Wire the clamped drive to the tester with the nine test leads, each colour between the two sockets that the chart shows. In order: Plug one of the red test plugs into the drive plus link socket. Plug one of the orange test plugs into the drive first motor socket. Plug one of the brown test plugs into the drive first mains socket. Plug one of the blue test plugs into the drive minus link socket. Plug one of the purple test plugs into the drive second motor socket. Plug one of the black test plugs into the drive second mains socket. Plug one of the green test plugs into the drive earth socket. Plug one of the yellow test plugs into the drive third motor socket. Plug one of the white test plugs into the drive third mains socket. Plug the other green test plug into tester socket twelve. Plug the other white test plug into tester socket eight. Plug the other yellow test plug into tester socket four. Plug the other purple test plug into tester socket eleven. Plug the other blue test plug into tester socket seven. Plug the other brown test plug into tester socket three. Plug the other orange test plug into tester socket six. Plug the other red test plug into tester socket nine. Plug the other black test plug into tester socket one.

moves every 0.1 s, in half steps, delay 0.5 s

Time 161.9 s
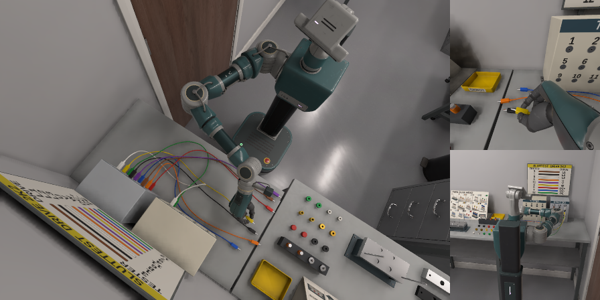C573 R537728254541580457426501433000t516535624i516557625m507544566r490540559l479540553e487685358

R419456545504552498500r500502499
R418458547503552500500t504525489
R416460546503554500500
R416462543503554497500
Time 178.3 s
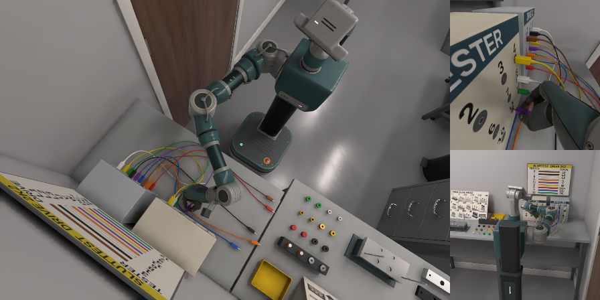C573 R480731264470583453422507562000t514538623i516558625m507545563r490543556l478542550e494684350

hold
R498500490
hold
hold
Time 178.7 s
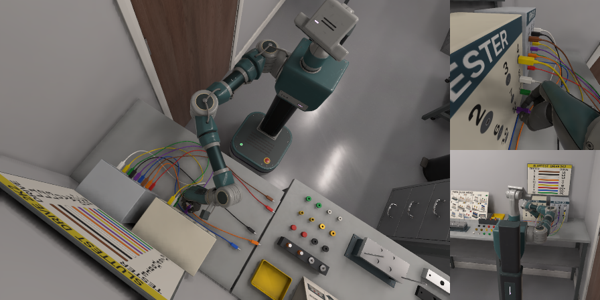C573 R479730263470583454422507563000t513538623i516558625m507545563r490543556l478542550e495684349

R501500496
R503500503
R505500507
R508498510
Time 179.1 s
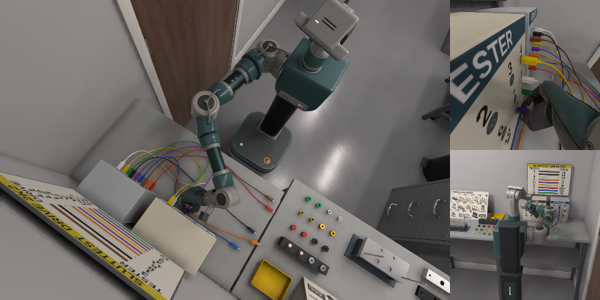C573 R479730262470583454422507563000t512539623i516559625m507545563r490543556l478542550e496684348

hold
hold
R506498505
hold
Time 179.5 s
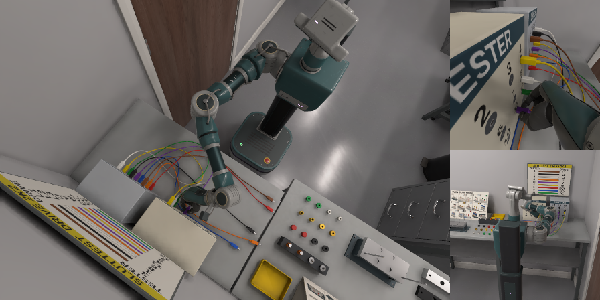C573 R479731262470583453422507562000t513538623i516558625m507545563r490543556l478542550e495684348

Rt505529486i505470484
R506498505500500500500t502510496i502489496
Rt500499500i500501500
Rt499499500i499501500
Rt499499500i499502500
Rt499499500i499502500
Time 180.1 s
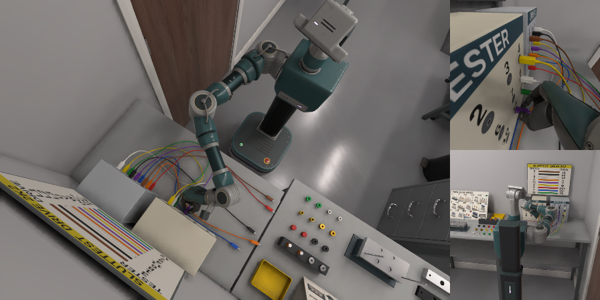C573 R479731263470583453422507562000t514538623i516558625m507545563r490543556l478542550e494684349

Rt500495500i499504500m500500502r500499501l500499501
Rt500494500m500501504r500499502l501497503
Rt501496500i500501500m500499507r500498506l500499504
Rm499500504r500499504l500499503
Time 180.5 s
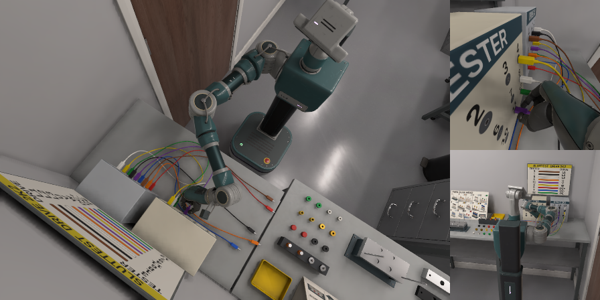C573 R479731263470583453422507562003t515535624i517560626m507545563r490543556l478542550e494684350

Rm499498505r500499507l501499505
R504490504i499500500m500499504r500499505l501499504
R509482508500498500500r500499503l501500504
R522474517499490501500m500500502r500500502
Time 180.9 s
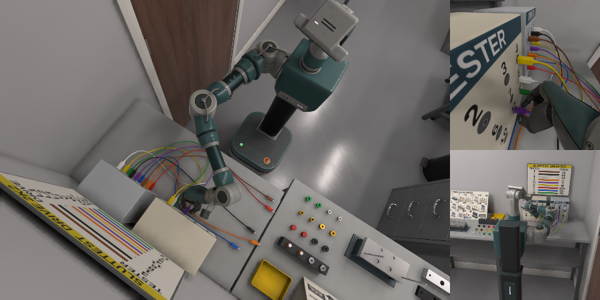C573 R479731263470583453422507562009t514531624i515564626m507545565r490542557l478540552e494684350

R538472523499482501500r500500501l500500501
R554476521499468501500
R567486509500456503500
R574496489499448504500
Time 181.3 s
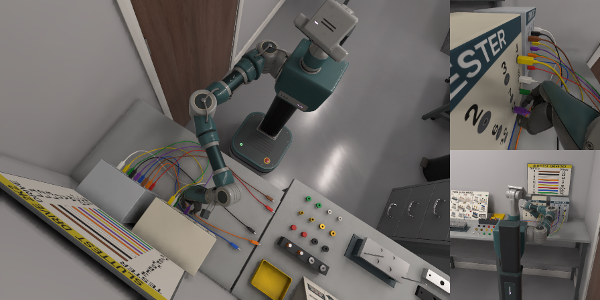C573 R480730264470583453422507562009t515529624i516564626m506543572r490540564l479539558e494683350

R575504470499446504500
R574508456497446503500
R572508449497446503500
R568512445497444503500
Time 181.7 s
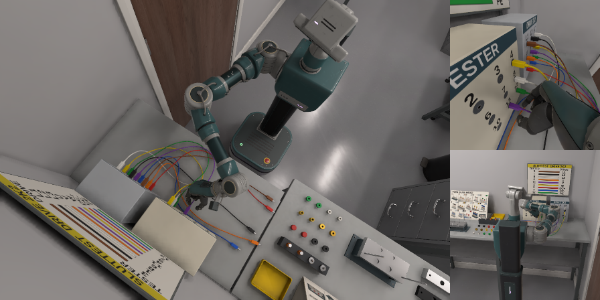C573 R487725267476582448414507551009t515529624i515564626m506543574r490540566l479539559e490680355

R565516443497444503500
R556524440497446503500
R550528438497446503500
R542532441497450503500
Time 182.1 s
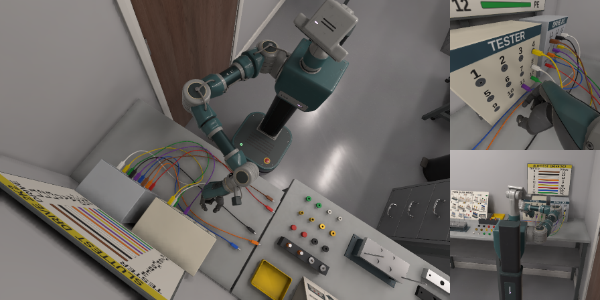C573 R503725261496581442401505514009t515529624i515564626m506543574r490540566l479539559e489679356

R531532447497456503500
R519526461499468501500
R511518475499480501500
R507508490
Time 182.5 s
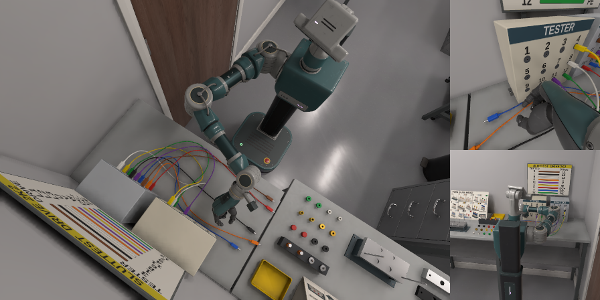C573 R517729249517581444404502473009t515529624i515564626m506543574r490540566l479539559e491682354

R503502497
R503498500499500499500
hold
hold
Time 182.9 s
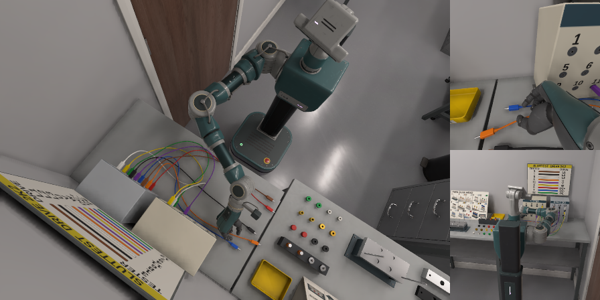C573 R524736238533581452417500444009t515529624i515564626m506543574r490540566l479539559e494687350

R501504496500502500500
R501508490500506500500
R503512481500510500500
R503516476501514501500
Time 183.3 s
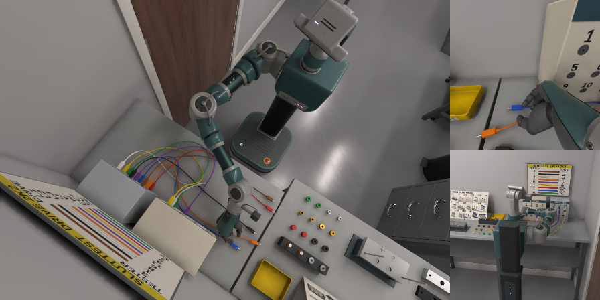C573 R525737236535581452419500441009t515529624i515564626m506543574r490540566l479539559e494687350

R503520473501514501500
R502520477500514500500
R501520484
R501518493500504500500
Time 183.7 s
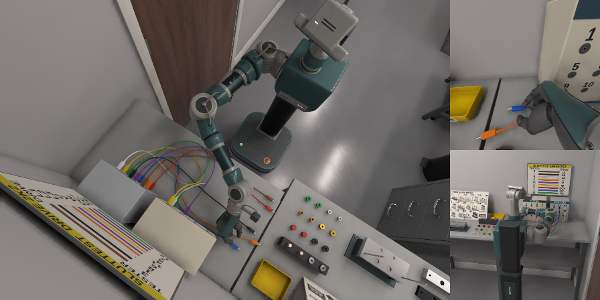C573 R525738235534581452418500443009t515529624i515564626m506543574r490540566l479539559e495688349

R501512499
R503508500499502501500
Ri500501500
hold
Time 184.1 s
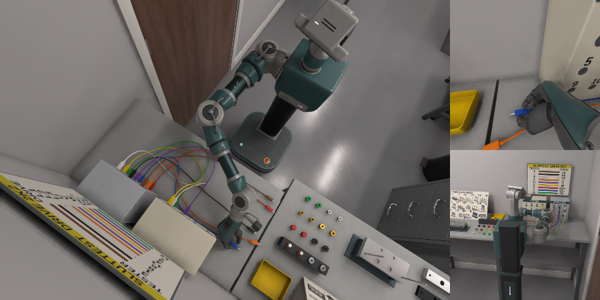C573 R525742230529581449413500451009t515529624i515564626m506543574r490540566l479539559e501691343

hold
Rt500504500i501495500
Ri500495500
Ri500495500
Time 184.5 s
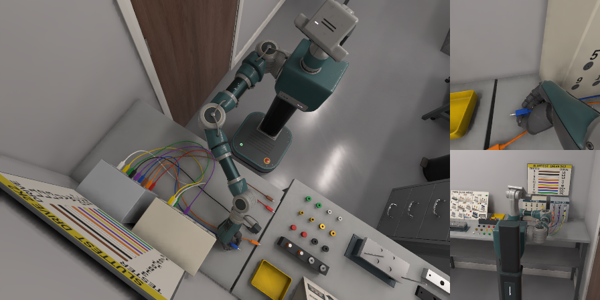C573 R524744229528581448412500453009t515529624i515564626m506543574r490540566l479539559e502692342

Rt499503500i500495500
Rt500503499i501495498
Rt501514495i503485494m500500498r500500498l500500498
Rt502524491i504477489m500500497r500500497l501500497
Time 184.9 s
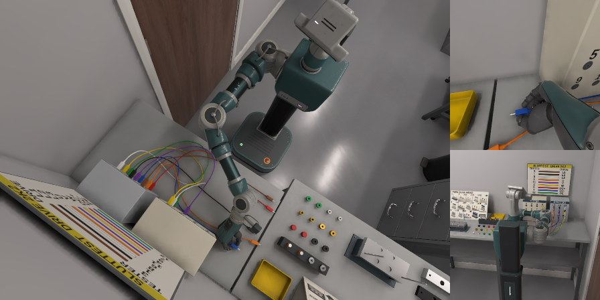C573 R524744229528581448412500453007t516531624i516562626m506543574r490540566l479539559e502692342

Rt502526489i504476488m500500497r500500497
Rm500500497r500500497l501501497
Ri503476488m500500497r500500497
Rm500500497r500500497l500500498
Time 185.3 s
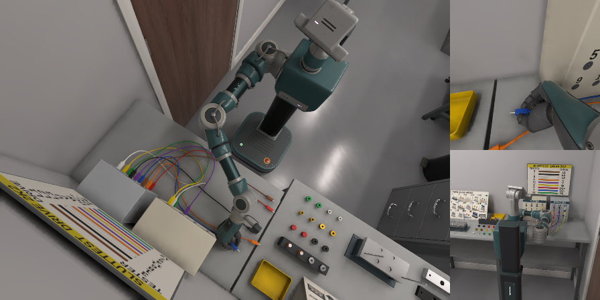C573 R524745229528581448412500453003t516533624i516558625m506543574r490540566l479539559e503692342

Rm500500497r500500497l500500498
R504500501
R508498500m500500497r500501497l500501498
R515498495
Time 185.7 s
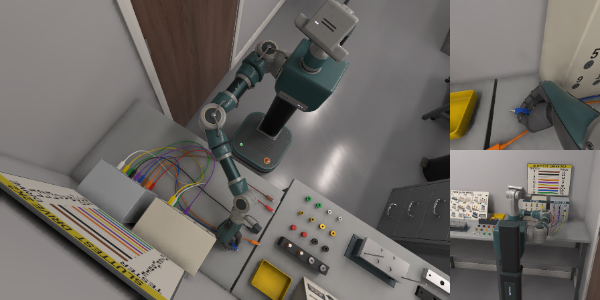C573 R525745229528581448412500453000t517535623i517556625m506543570r490540562l479540556e503693342

R522496490t500517494i502482493m500500497l500501498
R526496489t499509497i501490497m500501498r499501499
R530498487500500500500l500501499
R526500489t500510497i502489496m500501499r500501499
R521502492r500502499
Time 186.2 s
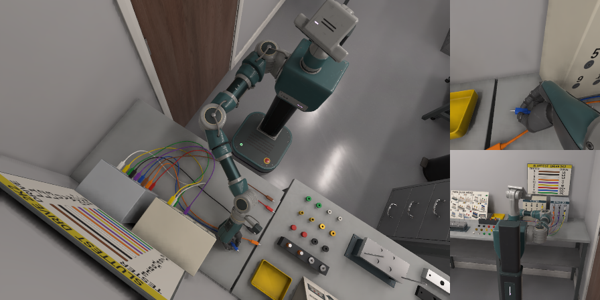C573 R525745228528581448412500453000t517535623i517557625m506544565r490541558l479540552e503693342

R511502497
hold
Rt500514496i502487495
Rt501517494i503484493
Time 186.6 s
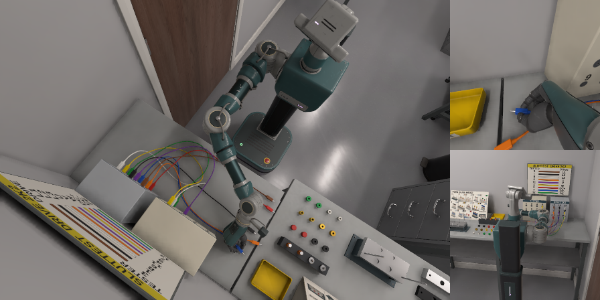C573 R531745226528581448412500453002t516534624i516557625m506544563r490542556l478541551e507693339

Rt501519493i503482492
Rt500510497i501491497
Rt500499500i500501500
hold
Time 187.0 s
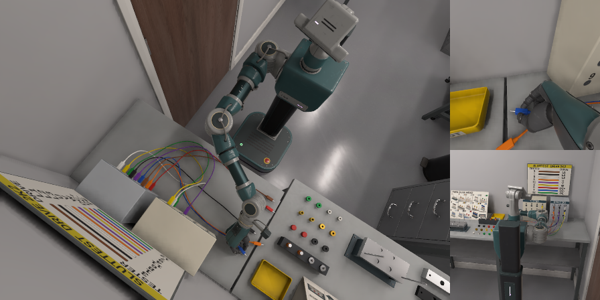C573 R532745225528581448412500453002t516534624i516557625m506545562r490543556l478542551e509693338

Rt500498500i500502500
Rt500498500i500502500
Rt499497500i499503500
Ri499503500
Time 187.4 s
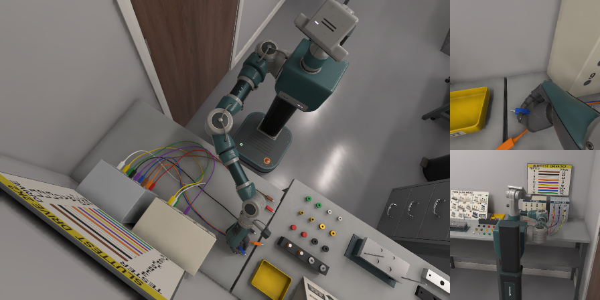C573 R532745225528581448412500453002t516534624i516557625m506545562r490543556l478542551e509693338

Rt499497500
R503496500i499503501
R503488500
R502476504500496500500
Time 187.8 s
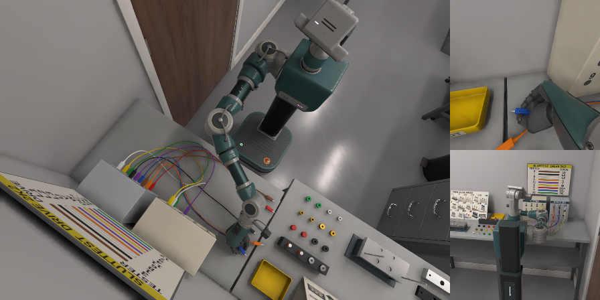C573 R532745225528581448412500453005t517532624i516559625m506545562r490543556l478542551e509693338

R499464510500490500500t500501500i500501500m500500502r500499502l500499501
R494464519500480500500t499501501i500501500m500499507r500498506l501498505
R489474528499468501500i500501500m500499505r500498504l500499504
R487486529499464501500m500499507r500497504l500499503
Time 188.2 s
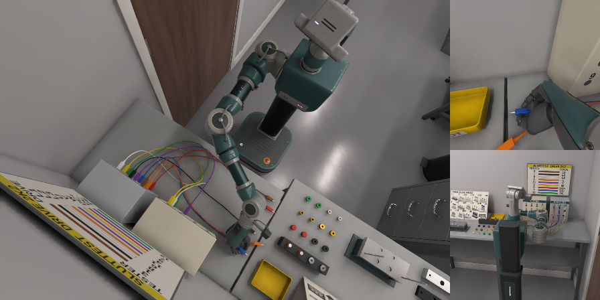C573 R532744225528581448412500453009t516529624i515562625m506545562r490543556l478542551e509693338

R491494522500470500500m500500505r500498504l501498503
R496498513500482500500m500500505
R502498507500492500500l501499502
Rr500501501l500500501
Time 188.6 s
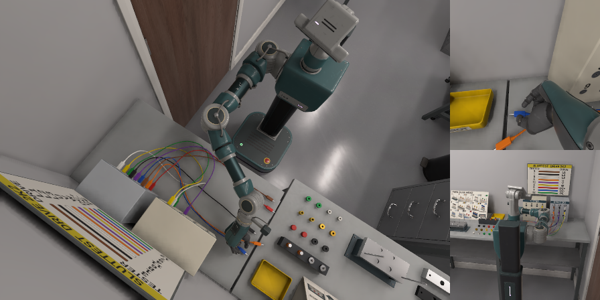C573 R532738227533581452417500444009t516530624i515563625m507544567r490541560l478540554e505689340

Rr500501501
Rr500501501l500501501
R503502497r500500501
R505506491500498500500r500500501l500501501
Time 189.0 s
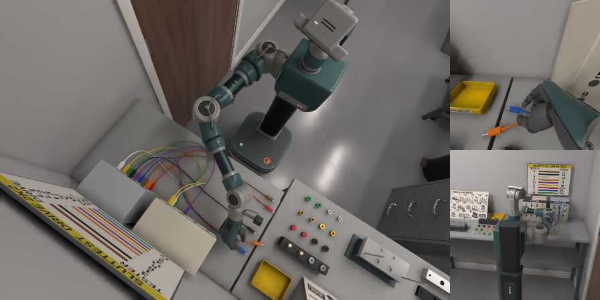C573 R530737231541581458429500429009t515530625i515564626m507543573r490539564l479538557e497689347

R508510483500494500500
R510516474500490500500
R513520471500490500500
R510522474500492500500
R506520484
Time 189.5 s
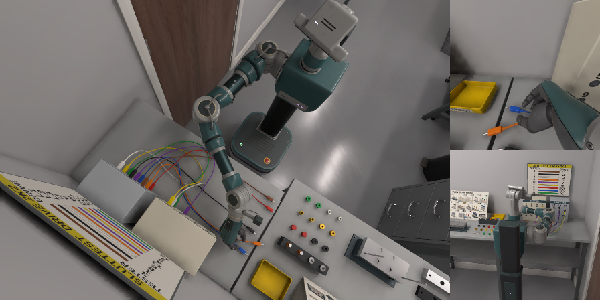C573 R530737231542581458429500429009t515530625i515564626m507543574r490540565l479539559e497689347

R504518493499498501500
R503516500
R504512501
R504508501500500500500
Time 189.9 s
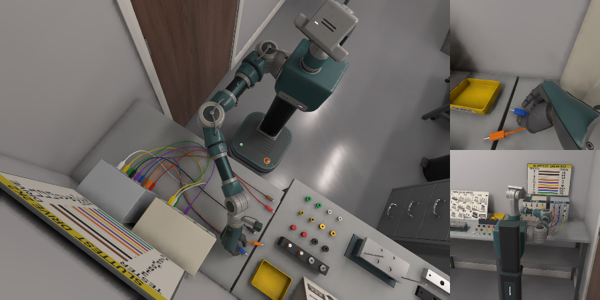C573 R532741226545581462434501425009t515530625i515564626m507543574r490540566l478539559e501691343

Rt499499500
hold
hold
R503502503t499505500i500495500
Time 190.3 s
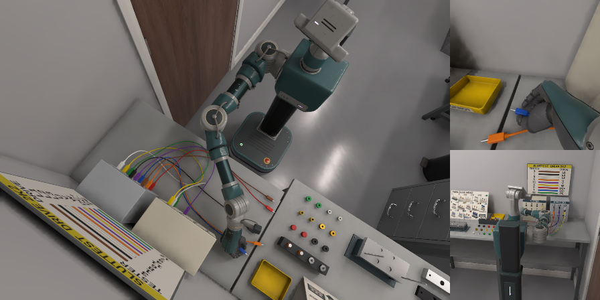C573 R532745224545581462436500423009t516530625i515564626m507543574r490540566l478539559e504694341

R504500504
R504500504t499506500i501494500
Rt499506500i501494500
Rt499505498i501495498
Rt500515494i502485494m500500498r500501498l500500498
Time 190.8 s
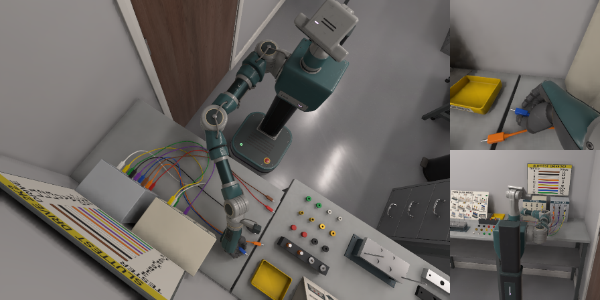C573 R532745224545581462436500423008t516530625i515563625m507543574r490540566l478539559e504694341

Rt501525489i504476488m500500497r500500497l501500497
R501498501t501517494i503485494m500500497r500500497
R503490503t500512496i501488496m500500497r500500497l501501497
R503480505500502500500i501488496m500500497r500500497
